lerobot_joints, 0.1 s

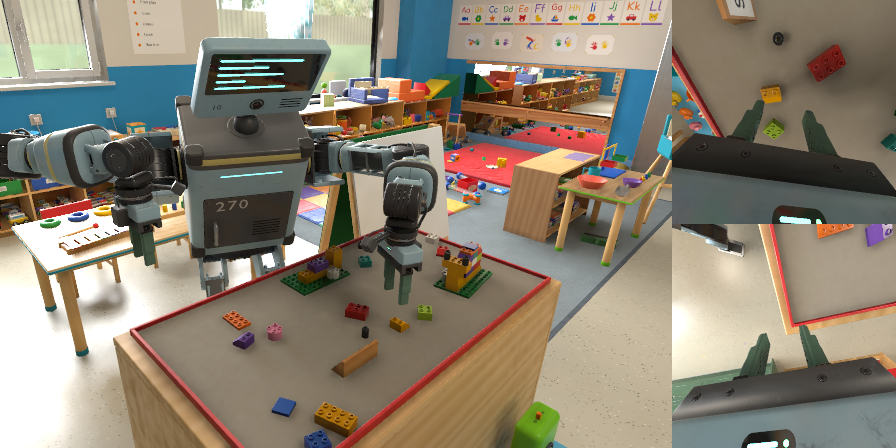R joints 151 58 -105 114 -71 94 -58, 449 -289 168, 1 0 -100, 92 39 1, 42. L joints 128 27 -97 66 98 -90 128, 637 206 86, 0 0 -100, -100 1 0, 54. Torso joints 367. Base. Camera 1383 -243 598, -85 35 -38, 37 93 2
{"right_j1.pos": 150.7, "right_j2.pos": 58.4, "right_j3.pos": -104.8, "right_j4.pos": 114.0, "right_j5.pos": -71.2, "right_j6.pos": 94.1, "right_j7.pos": -58.4, "right_grip.pos": 39, "left_j1.pos": 128.4, "left_j2.pos": 27.0, "left_j3.pos": -97.2, "left_j4.pos": 66.4, "left_j5.pos": 98.1, "left_j6.pos": -89.8, "left_j7.pos": 128.4, "left_grip.pos": 49, "t1.pos": 367.1, "forward.pos": 0.0, "left.pos": 0.0, "turn_left.pos": 0.0}

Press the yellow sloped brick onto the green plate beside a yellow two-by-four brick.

{"right_j1.pos": 150.7, "right_j2.pos": 58.4, "right_j3.pos": -104.8, "right_j4.pos": 114.0, "right_j5.pos": -71.2, "right_j6.pos": 94.1, "right_j7.pos": -58.4, "right_grip.pos": 39, "left_j1.pos": 126.7, "left_j2.pos": 24.4, "left_j3.pos": -97.1, "left_j4.pos": 60.2, "left_j5.pos": 97.3, "left_j6.pos": -89.2, "left_j7.pos": 140.8, "left_grip.pos": 49, "t1.pos": 367.1, "forward.pos": 0.0, "left.pos": -0.1, "turn_left.pos": 0.0}
